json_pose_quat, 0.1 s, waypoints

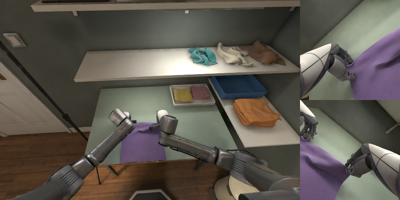R 565 -94 882, 9 0 -100, 100 4 9, 0, tips 17 42 134, 25 58 136, 6 57 135, -11 52 131. L 589 120 823, -16 1 -99, -99 6 16, 35, tips 14 -25 135, 25 -77 135, 7 -76 135, -11 -77 132. Base. Camera 133 -5 1623, 65 -4 -76, -6 -100 0
{"right": {"position": [0.565, -0.094, 0.882], "rotation": [0.031, 0.693, 0.720, 0.030], "gripper": 0.000, "thumb": [0.017, 0.042, 0.134], "index": [0.025, 0.058, 0.136], "middle": [0.006, 0.057, 0.135], "ring": [-0.011, 0.052, 0.131]}, "left": {"position": [0.589, 0.120, 0.823], "rotation": [0.055, 0.682, -0.727, -0.056], "gripper": 0.035, "thumb": [0.014, -0.025, 0.135], "index": [0.025, -0.077, 0.135], "middle": [0.007, -0.076, 0.135], "ring": [-0.011, -0.077, 0.132]}, "base": [0.000, 0.000, 0.000]}

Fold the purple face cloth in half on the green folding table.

{"right": {"position": [0.566, -0.093, 0.882], "rotation": [0.028, 0.693, 0.720, 0.028], "thumb": [0.018, 0.054, 0.130], "index": [0.023, 0.049, 0.133], "middle": [0.006, 0.055, 0.134], "ring": [-0.011, 0.051, 0.131]}, "left": {"position": [0.589, 0.120, 0.821], "rotation": [0.046, 0.683, -0.728, -0.047], "gripper": 0.024, "thumb": [0.015, -0.033, 0.135], "index": [0.025, -0.073, 0.136], "middle": [0.007, -0.071, 0.135], "ring": [-0.011, -0.071, 0.132]}}
